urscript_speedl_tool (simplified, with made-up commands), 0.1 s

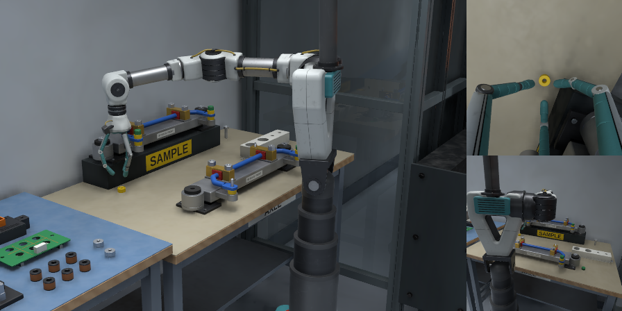R -381 754 2074, 0 100 0, -66 0 75, 40, tips 0 -27 200, 23 13 199, -23 13 199. Base. Camera 1648, 0 32 95, 100 0 0

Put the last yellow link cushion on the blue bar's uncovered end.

speedl(in_tool([0.000, 0.001, 0.047, 0.00, 0.00, 0.00]), a=5)
rq_move(196)
set_thumb([0.000, 0.000, 0.000])
set_index([0.000, 0.000, 0.000])
set_middle([0.000, 0.000, 0.000])
set_base([0.000, 0.000, 0.00])
